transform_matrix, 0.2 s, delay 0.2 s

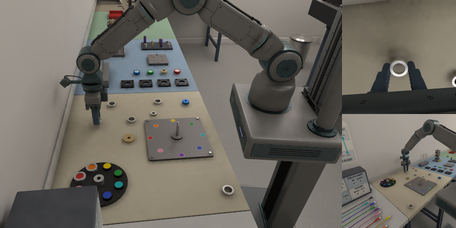R 672 77 881, 0 1 -100, 17 -99 -1, 31. Base. Camera 414 880 1490, 0 -81 -58, -100 -3 5
matrix: 0.985 0.172 0.000 0.672 0.172 -0.985 0.006 0.077 0.001 -0.006 -1.000 0.881; gripper: 0.031
base: 0.000 0.000 0.000

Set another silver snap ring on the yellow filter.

matrix: 0.985 0.174 -0.002 0.640 0.174 -0.985 0.006 0.162 -0.001 -0.006 -1.000 0.898; gripper: 0.000
